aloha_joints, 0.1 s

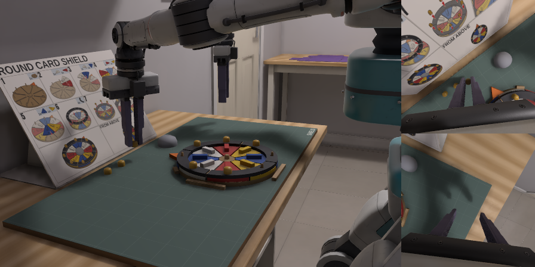R joints 94 43 -107 79 -84 78 19, 539 -291 104, -1 0 -100, 27 -96 0, 71. L joints 78 9 -84 43 -102 81 6, 622 108 62, 5 -2 -100, -49 -87 -1, 16. Torso joints 309. Base. Camera 66 874 359, 42 -86 -29, -90 -43 -2
[1.368, 0.149, -1.468, 0.757, -1.772, 1.422, 0.101, 0.13, 1.649, 0.758, -1.860, 1.379, -1.466, 1.357, 0.326, 0.56, 0.309, 0.000, 0.000, 0.000]

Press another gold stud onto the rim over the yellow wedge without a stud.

[1.374, 0.266, -1.469, 1.026, -1.774, 1.467, 0.249, 0.00, 1.649, 0.758, -1.860, 1.381, -1.466, 1.357, 0.327, 0.56, 0.309, 0.000, 0.000, 0.000]
